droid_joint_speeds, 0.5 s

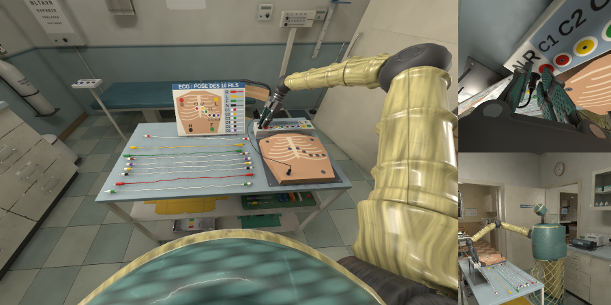R joints 116 37 35 73 -27 -69 -109, 854 -323 905, -18 40 -90, -91 -41 0, 21. Torso joints 606. Base. Head -8 47. Camera 129 -12 1454, 68 -9 -73, -14 -99 0

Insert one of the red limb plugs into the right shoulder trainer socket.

[0.17, 0.02, -0.01, -0.03, 0.03, -0.17, 0.04, 0.81, 0.000, 0.000, 0.000, 0.000, 0.00, 0.00]
